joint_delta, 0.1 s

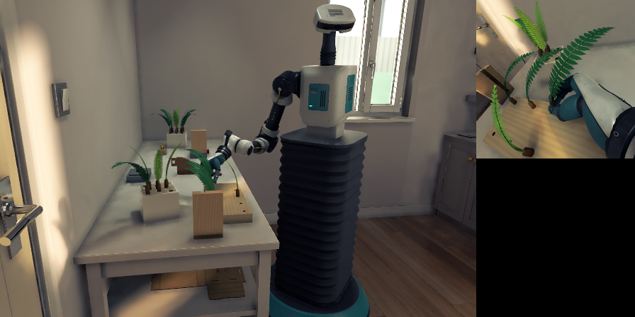R joints -17 24 122 9 -43 82, 443 -278 851, 54 57 -62, 71 -71 -4, 7, tips 15 35 124, 24 58 125, 6 58 125, -10 42 57, -22 41 51. Torso joints 330. Base. Camera 1382 513 1269, -79 -56 -26, -58 82 1

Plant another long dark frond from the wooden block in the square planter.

R501511513502487511493t502514495i499493498m500494497r499501499l500500500 B500500500
